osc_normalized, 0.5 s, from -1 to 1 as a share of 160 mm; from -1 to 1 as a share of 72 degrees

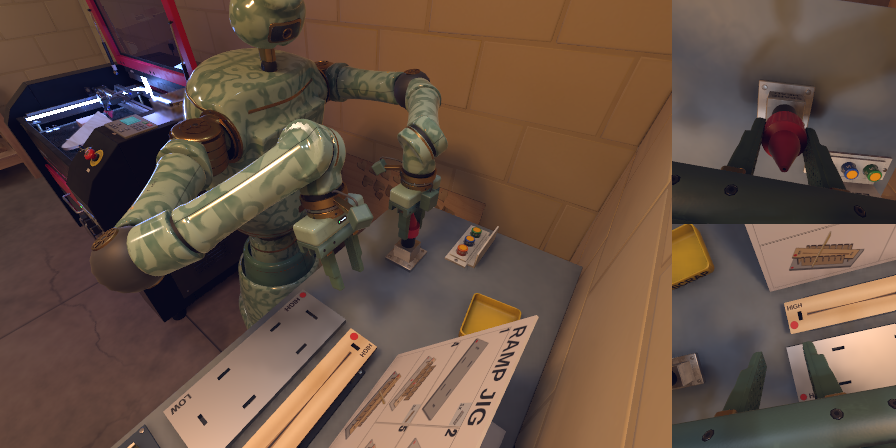R 487 -325 168, 28 -6 -96, -19 -98 0, 40. L 515 -84 91, 0 0 -100, 29 96 0, 40. Base. Camera 666 -639 576, -41 65 -64, 87 50 -4

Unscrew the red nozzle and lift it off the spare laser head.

[0.000, 0.000, 0.000, 0.000, 0.000, 0.000, 0.27, 0.002, 0.001, 0.002, 0.000, 0.004, 0.812, 1.00, 0.000, 0.000, 0.000]
